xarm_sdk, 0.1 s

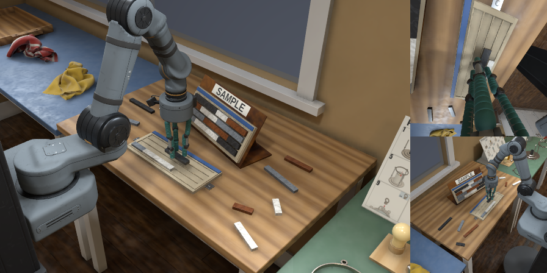R 472 -26 61, 0 0 -100, -50 -86 0, 29. Base. Camera -255 -853 875, 59 57 -57, 70 -71 1
arm.set_servo_cartesian([472.4, -25.8, 60.8, -179.9, 0.0, -30.1])
arm.set_gripper_position(193)
base.move(0.0, 0.0, 0.0)

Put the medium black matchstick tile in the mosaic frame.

arm.set_servo_cartesian([451.8, -66.5, 55.8, -180.4, 0.2, -30.1])
arm.set_gripper_position(127)
